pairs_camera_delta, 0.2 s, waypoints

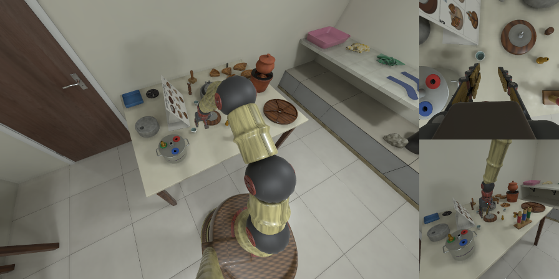R -65 -123 1075, -14 19 97, 93 -30 20, 46. Camera 1825, 0 -53 -85

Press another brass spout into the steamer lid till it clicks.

position x=+90 y=-37 z=+35 rotation rx=+0.1 ry=+2.9 rz=+3.5
